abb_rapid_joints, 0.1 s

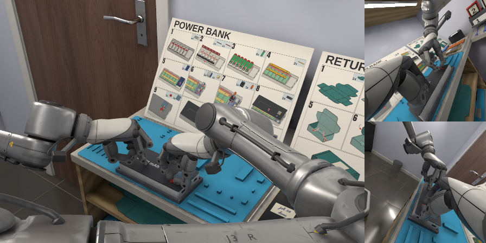R joints 65 56 -70 111 111 -42 -38, 559 -66 42, -7 22 -97, -1 98 22, 0, tips 18 43 122, 20 61 125, 7 49 68, -11 47 60. L joints 34 45 -62 128 0 -46 56, 555 21 52, 37 -33 -87, -64 58 -50, 0, tips 23 -48 87, 19 -50 134, 6 -47 80, -11 -44 71. Torso joints 646. Base. Camera 65 -489 604, 66 53 -53, 63 -78 0
T_ROB_R: MoveAbsJ [64.7,56.1,-69.7,110.7,111.2,-42.5,-38.4], vmax, fine, tool0;
T_ROB_R: g_MoveTo 0.0;
T_ROB_R: Set_thumb [18.3,42.5,122.4];
T_ROB_R: Set_index [19.5,61.4,125.3];
T_ROB_R: Set_middle [7.4,49.0,67.9];
T_ROB_R: Set_ring [-10.6,46.6,60.0];
T_ROB_L: MoveAbsJ [33.9,45.4,-61.9,127.9,0.4,-46.0,55.9], vmax, fine, tool0;
T_ROB_L: g_MoveTo 0.0;
T_ROB_L: Set_thumb [22.5,-47.6,86.6];
T_ROB_L: Set_index [18.8,-50.0,133.9];
T_ROB_L: Set_middle [6.4,-46.8,80.5];
T_ROB_L: Set_ring [-10.7,-43.7,71.5];
Set_torso [646.0];
Set_base [0.0,0.0,0.0];

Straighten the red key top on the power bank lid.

T_ROB_R: MoveAbsJ [64.3,56.1,-69.4,110.6,111.4,-42.2,-38.7], vmax, fine, tool0;
T_ROB_R: Set_thumb [19.1,50.5,119.5];
T_ROB_R: Set_index [20.7,49.2,118.1];
T_ROB_R: Set_middle [7.4,49.0,67.8];
T_ROB_R: Set_ring [-10.6,46.6,59.9];
T_ROB_L: MoveAbsJ [34.5,45.6,-61.8,128.6,1.1,-46.8,56.0], vmax, fine, tool0;
T_ROB_L: Set_thumb [22.4,-48.0,86.5];
T_ROB_L: Set_index [18.3,-52.1,134.9];
T_ROB_L: Set_middle [6.6,-47.1,81.1];
T_ROB_L: Set_ring [-10.7,-43.8,71.5];
